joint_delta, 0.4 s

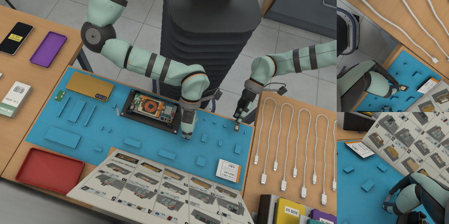R joints 41 35 -68 102 36 -93 131, 454 -103 19, 7 17 -98, 93 -38 0, 12, tips 12 22 104, 13 57 106, 5 36 62. L joints 69 38 -117 108 -1 -60 -43, 431 65 40, 86 -51 -6, 9 4 99, 0, tips 14 -34 104, 14 -44 105, 5 -38 52. Torso joints 306. Base. Camera 647 -244 724, -36 10 -93, 7 99 8

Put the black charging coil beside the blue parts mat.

R502505510515514484499499t500500501i500499499m500500500 Lt500492497i501509496m500500500 B500500500
